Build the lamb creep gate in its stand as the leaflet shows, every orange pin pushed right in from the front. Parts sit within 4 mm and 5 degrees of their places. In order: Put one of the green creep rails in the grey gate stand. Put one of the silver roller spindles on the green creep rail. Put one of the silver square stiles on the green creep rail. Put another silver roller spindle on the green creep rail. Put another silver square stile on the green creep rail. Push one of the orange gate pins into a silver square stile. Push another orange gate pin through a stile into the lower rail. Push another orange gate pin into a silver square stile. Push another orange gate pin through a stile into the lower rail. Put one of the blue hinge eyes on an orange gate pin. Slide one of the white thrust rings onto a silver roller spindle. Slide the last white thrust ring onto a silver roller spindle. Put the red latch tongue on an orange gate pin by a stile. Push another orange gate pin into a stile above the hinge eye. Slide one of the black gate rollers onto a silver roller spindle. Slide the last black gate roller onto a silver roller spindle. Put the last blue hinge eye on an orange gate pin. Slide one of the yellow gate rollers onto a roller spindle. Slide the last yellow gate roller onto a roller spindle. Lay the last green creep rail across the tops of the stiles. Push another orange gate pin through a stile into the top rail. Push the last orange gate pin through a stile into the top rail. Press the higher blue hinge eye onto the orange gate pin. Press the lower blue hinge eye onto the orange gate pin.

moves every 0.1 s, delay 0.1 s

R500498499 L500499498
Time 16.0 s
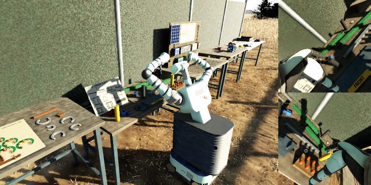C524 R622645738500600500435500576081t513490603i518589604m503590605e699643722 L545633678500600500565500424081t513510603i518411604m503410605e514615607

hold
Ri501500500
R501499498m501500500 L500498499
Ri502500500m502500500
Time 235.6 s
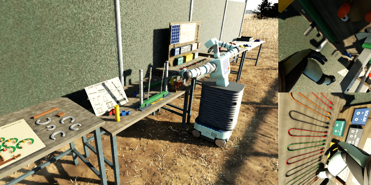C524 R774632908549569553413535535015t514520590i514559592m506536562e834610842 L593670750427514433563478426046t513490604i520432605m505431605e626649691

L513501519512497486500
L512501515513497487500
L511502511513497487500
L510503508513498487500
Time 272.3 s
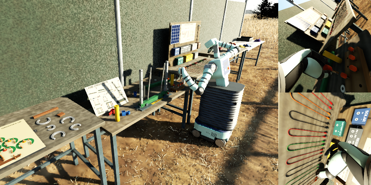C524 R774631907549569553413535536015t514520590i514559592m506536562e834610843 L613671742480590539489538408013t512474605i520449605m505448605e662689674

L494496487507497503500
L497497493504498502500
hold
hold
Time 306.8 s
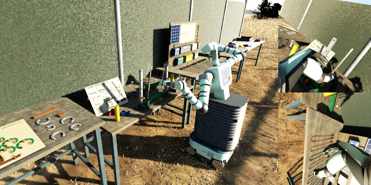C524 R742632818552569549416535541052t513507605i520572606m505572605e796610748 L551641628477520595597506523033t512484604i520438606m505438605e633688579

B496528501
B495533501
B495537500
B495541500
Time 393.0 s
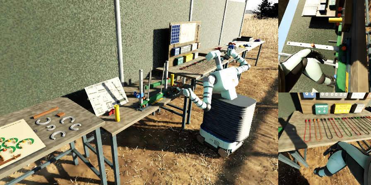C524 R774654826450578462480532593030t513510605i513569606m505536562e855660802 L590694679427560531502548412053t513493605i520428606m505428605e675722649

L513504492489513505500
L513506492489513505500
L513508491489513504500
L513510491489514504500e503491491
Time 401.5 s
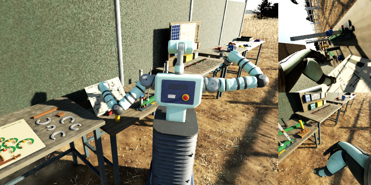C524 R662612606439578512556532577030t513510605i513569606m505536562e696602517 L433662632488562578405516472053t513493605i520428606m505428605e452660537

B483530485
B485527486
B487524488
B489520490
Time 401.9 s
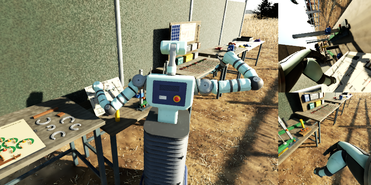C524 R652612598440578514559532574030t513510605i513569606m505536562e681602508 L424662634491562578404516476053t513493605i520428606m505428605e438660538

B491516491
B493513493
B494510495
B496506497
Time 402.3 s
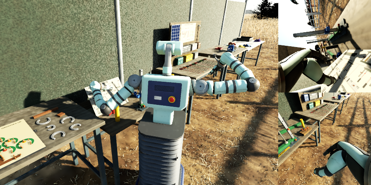C524 R646612594440578516560532573030t513510605i513569606m505536562e674602503 L419662635493562578404516479053t513493605i520428606m505428605e432660539

hold
hold
hold
L503497500497501502500
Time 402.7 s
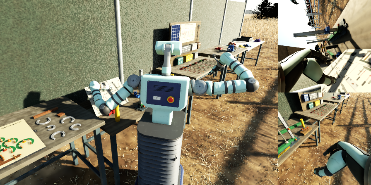C524 R646613594440578516561532573030t513510605i513569606m505536562e673602503 L419662635493562578404515479053t513493605i520428606m505428605e431660539

L505495501493502504500
L507494502489502507500
L510492503486503509500
L512492503484504509500
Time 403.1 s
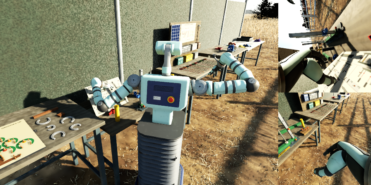C524 R646612594440578516561532573030t513510605i513569606m505536562e673602503 L422660636488573568402502481053t513493605i520428606m505428605e424651540

L512492503484504509500
L511493503484504509500
L511494504484505509500
L510494504484505508500
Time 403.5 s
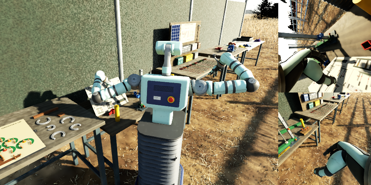C524 R646612594440578516561532573030t513510605i513569606m505536562e673602503 L427658637481585549402484489053t513493605i520428606m505428605e416634547

L510495503484504508500
L511496503484504508500
L510497504484505507500
L509499504483505507500
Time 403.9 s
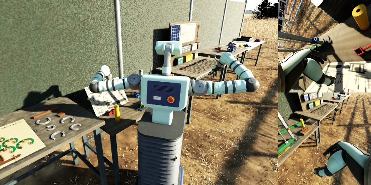C524 R646612594440578516561532573030t513510605i513569606m505536562e673602503 L432657639472592528404470502053t513493605i520428606m505428605e412618559

L508500503483505506500
L507503503483505505500
L506507503484506505500
L504514502484507503500
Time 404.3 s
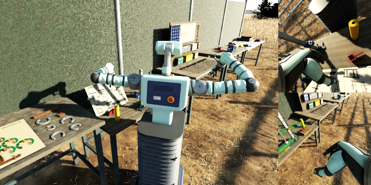C524 R646612594440578516561532573030t513510605i513569606m505536562e673602503 L435659640465593507408464519053t513493605i520428606m505428605e414605574

L501521499485507499500
L495528495492507495500
L489533491500507491500
L487533488507507487500
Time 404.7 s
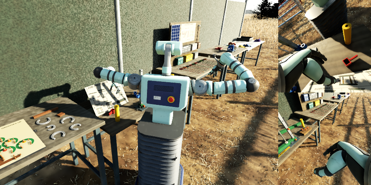C524 R646613594440578516561532573030t513510605i513569606m505536562e673602503 L433672638471596497409474533053t513493605i520428606m505428605e416602581

L488530486511506486500e491526474
L490526484513504487500e492529469
L492523484514503488500e494534465
L493520484515504489500
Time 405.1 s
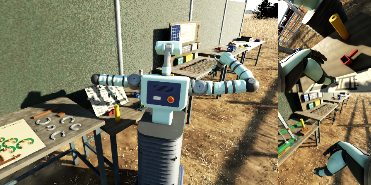C524 R646612594440578516561532573030t513510605i513569606m505536562e673602503 L429685632492598517408486536053t513493605i520428606m505428605e412616568

L494518484515504489500
L496516483515503489500
L497514483515502490500
L498513482515502490500
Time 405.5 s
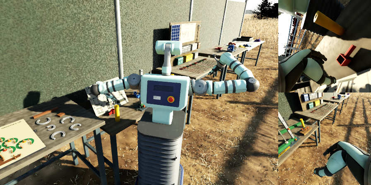C524 R646612594440578516561532573030t513510605i513569606m505536562e673601503 L427693626510592539408494538053t513493605i520428606m505428605e414631553

L499511481515503490500
L501510481516503490500
L502509481515502491500
L502506484512502493500
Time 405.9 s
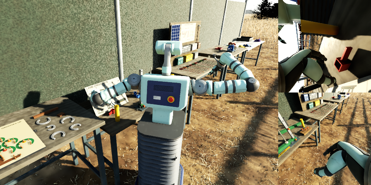C524 R646612594440578516561532573030t513510605i513569606m505536562e673601503 L428698619525577558409499541053t513493605i520428606m505428605e420643540

L502503489509501495500
L501501494505500497500
hold
hold
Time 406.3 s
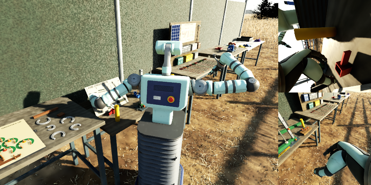C524 R646612594440578516561532573030t513510605i513569606m505536562e673601503 L428699616530570565409500542053t513493605i520428606m505428605e423646536

hold
hold
L500499500
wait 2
L501511503500501500500
L502522506500502500500
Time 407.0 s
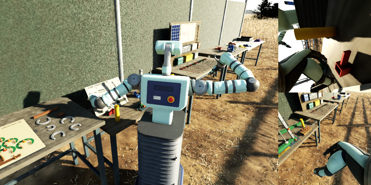C524 R646612594440578516561532573030t513510605i513569606m505536562e673601503 L429701617530571564410500543053t513493605i520428606m505428605e423648538

L502524506
L502521506
L502515504
L501509502
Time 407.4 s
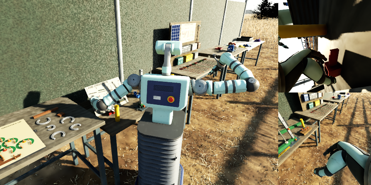C524 R646612594440578516561532573030t513510605i513569606m505536562e673601503 L429711619531570564410500544053t513493605i520428606m505428605e425654543

L501504500
hold
hold
hold
L500498500t500496500i500504500m500505500
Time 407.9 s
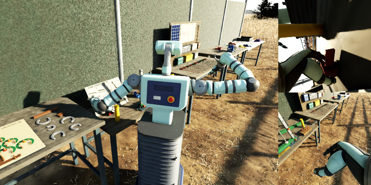C524 R646612594440578516561532573030t513510605i513569606m505536562e673601503 L430712619531571564410500544053t513493605i520428606m505428605e426655543

hold
Li500504500m500505500
Lt500496500i500505500m500505500
Lt500496500i500505500m500505500
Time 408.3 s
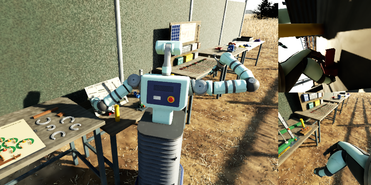C524 R646612594440578516561532573030t513510605i513569606m505536562e673601503 L430712620531571564410500543043t513489605i520433606m505434605e426655543

Lt500496500i500505500m500505500
Lt500496500i500506500m500505500
Lt500496500i500506500m500505500
Lt500495500i500506500m500501500
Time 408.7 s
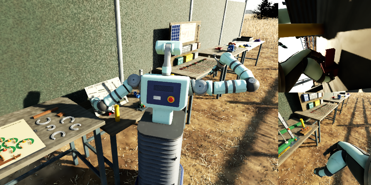C524 R646612594440578516561532573030t513510605i513569606m505536562e673601503 L430712620531571564410500543033t513485605i520440606m505440606e426655543

Lt500497499i500502499m500501499
Lt500491499i499503499m500504499
Lt501486497i499506498m500507498
Lt501484497i499507499
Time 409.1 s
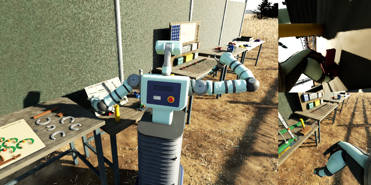C524 R646612594440578516561532573030t513510605i513569606m505536562e673601503 L430712620531571564410500543031t513484605i520440605m505441605e426655543

Lt501484496i499509498m500508497
L500497499
L500495499
L500488499m499508498
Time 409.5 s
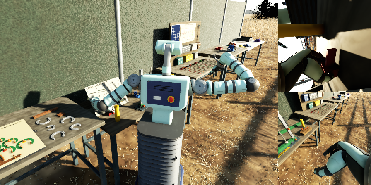C524 R646612594440578516561532573030t513510605i513569606m505536562e673601503 L430712620531571564410500544030t513484604i520441605m506441605e426654543

L500477499
L500470499
L500466499
L500473499e492483495
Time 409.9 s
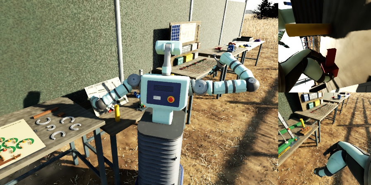C524 R646612594440578516561532573030t513510605i513569606m505536562e673601503 L430700620530571564410500543030t513484604i520441605m505441605e423648540

L500487499
hold
hold
hold
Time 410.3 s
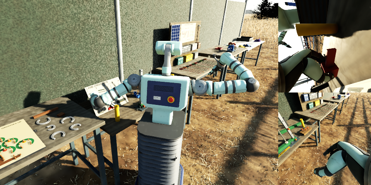C524 R646612594440578516561532573030t513510605i513569606m505536562e673602503 L430697620531571564410500543030t513484604i520441605m505441605e422645539

hold
L501494502501496502500
L501489506502492504500
L501484510503489505500
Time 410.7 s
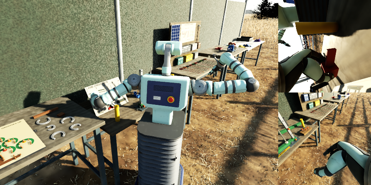C524 R646612594440578516561532573030t513510605i513569606m505536562e673602503 L430695621525571566408497538030t513484604i520441605m505441605e422646537

L501480513505486506500
L500477514506485506500
L500476513506484506500
L500474513506484506500
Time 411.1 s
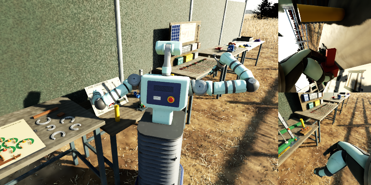C524 R646612594440578516561532573030t513510605i513569606m505536562e673602503 L429686628502566575402485515030t513484604i520441605m505441605e425646532

L500473513507484506500
L500472514507484505500
L499471514507485504500
L499470513508485504500
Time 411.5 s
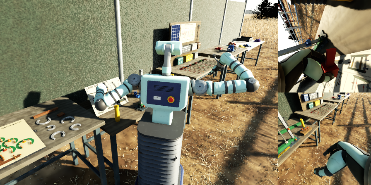C524 R646612594440578516561532573030t513510605i513569606m505536562e673602503 L428674635478558578403477489030t513484604i520441605m505441605e426645528

L499469513508484504500
L499468512508485503500
L498469511508486503500
L498470511507487502500
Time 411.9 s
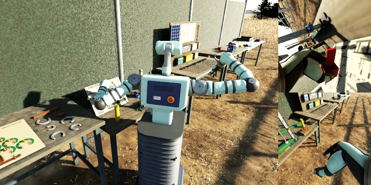C524 R646612594440578516561532573030t513510605i513569606m505536562e673602503 L427661640457547577410475464030t513484604i520441605m505441605e425643529

L498470511507488502500
L498470510507488502500
L497469510507487501500
L497466510508487500500
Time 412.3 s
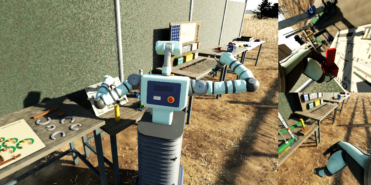C524 R646612594440578516561532573030t513510605i513569606m505536562e673602503 L425647645441538571419478445030t513484604i520441605m505441605e423644534

L497464511508487499500
L497463511508486499500e493505529
L496461512508486499500
L496459513508485498500t499484497
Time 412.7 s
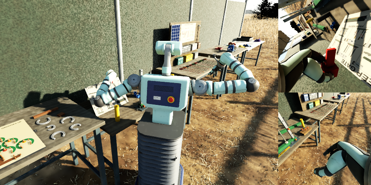C524 R646613594440578516561532573030t513510605i513569606m505536562e673602503 L423631651428532562432487428030t513484604i520441605m505441605e420645546

L496457513509485496500
L496457513509485495500
L496458514508485495500
L497460515507485494500
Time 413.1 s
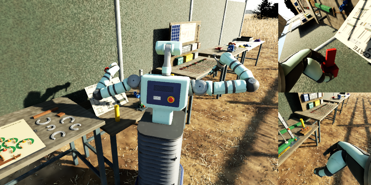C524 R646612594440578516561532573030t513510605i513569606m505536562e673602503 L421613657417530547451501413030t512484605i520441605m505441605e415636563

L497464515507485492500
L498468517506485491500
L499473517505486491500
L500481514504490492500
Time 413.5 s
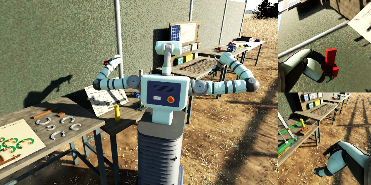C524 R646612594440578516561532573030t513510605i513569606m505536562e673602503 L420599664413539530473514405030t512484605i520441605m505441605e414620578

L500489510502493494500
L500494505501496497500
hold
hold
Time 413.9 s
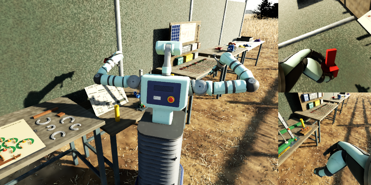C524 R646612594440578516561532573030t513510605i513569606m505536562e673602503 L420597667413543525481517403030t512484605i520441605m505441605e415615582

hold
hold
L501498498
hold
hold
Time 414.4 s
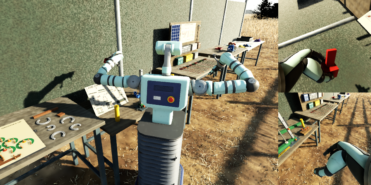C524 R646612594440578516561532573030t513510605i513569606m505536562e673602503 L420597667413543525481517403030t512484605i520441605m505441605e415615582

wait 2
B502497501
B505493503
B507489505
B509486506
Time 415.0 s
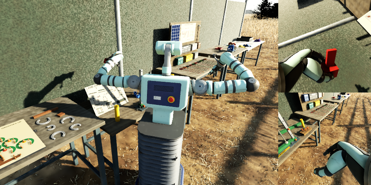C524 R647612595440579515560532573030t513510605i513569606m505536562e676602505 L421597667413543524481517403030t512484605i520441605m505441605e418615582

B511483507
B514479509
Lt501484497 B516476510
B518473511
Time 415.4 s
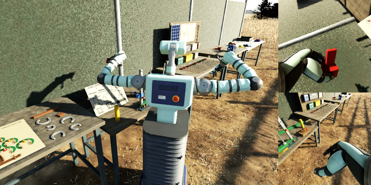C524 R655612600440578514558532575030t513510605i513569606m505536562e687602512 L427597667413543522483517403030t512484605i520441605m505441605e427615582

B520470513
B523466515
B525464515
B527461516
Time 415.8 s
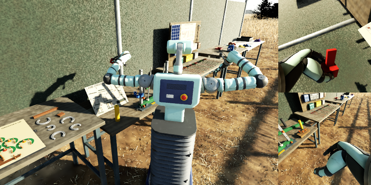C524 R669612610439578511555532577030t513510605i513569606m505536562e705602523 L438597667412543519488517402030t512484605i520441605m505441605e441615582

B528458518
B530456519
B531454520
B533451521
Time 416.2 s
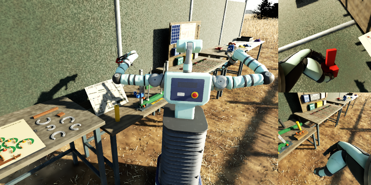C524 R686612624438578508551532580030t513510605i513569606m505536562e728602540 L452597668411543514493517402030t512484605i520441605m505441605e461615583

B535449522
B536448522
B537446523
B538444524
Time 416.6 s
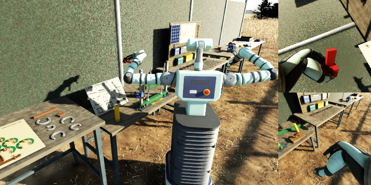C524 R706612642438578504545532583030t513510605i513569606m505536562e754602562 L470597670410543507500517401030t512484605i520441605m505441605e485615586

B539443524
B540442525
B541441525
B541440525
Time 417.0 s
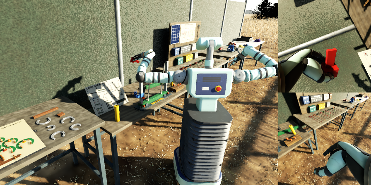C524 R726612664438578499538532587030t513510605i513569606m505536562e781602588 L489597674410543501507517402030t512484605i520441605m505441605e511615591

B541440526
B542440526
B542439526
L500499499 B542439526
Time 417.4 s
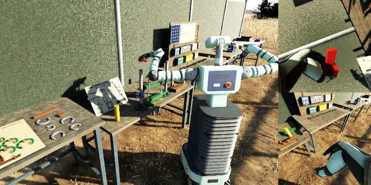C524 R746612689438578494531532589030t513510605i513569606m505536562e807602617 L509597679410543493515517403030t512484605i520441605m505441605e537615599

B541440526
B541440526
B541441525
B540442525
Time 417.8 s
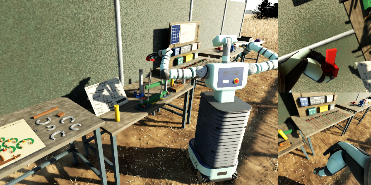C524 R764612715439578489524532592030t513510605i513569606m505536562e830602648 L528597686411543486523517404030t512484605i520441605m505441605e563615608

B539443524
B538444524
B537446523
B536448523
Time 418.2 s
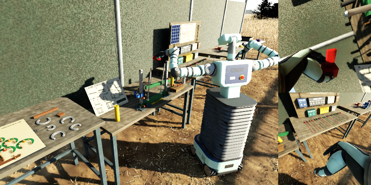C524 R779613741440578484517532593030t513510605i513569606m505536562e849602679 L546597694412543479530517406030t512484605i520441605m505441605e586615619

B535449522
B534451521
B532453520
B530455519
